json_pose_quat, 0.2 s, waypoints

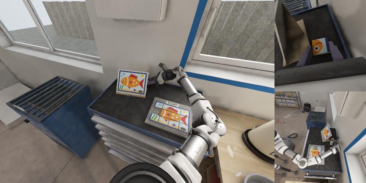R 906 -3 1007, 23 80 -55, 96 -28 0, 49. Base. Camera 253 11 1468, 74 9 -66, 13 -99 0
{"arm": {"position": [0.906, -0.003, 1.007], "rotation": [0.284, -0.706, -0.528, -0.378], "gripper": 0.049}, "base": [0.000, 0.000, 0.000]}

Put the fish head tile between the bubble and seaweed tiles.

{"arm": {"position": [0.873, -0.043, 1.017], "rotation": [0.300, -0.684, -0.553, -0.368], "gripper": 0.039}}
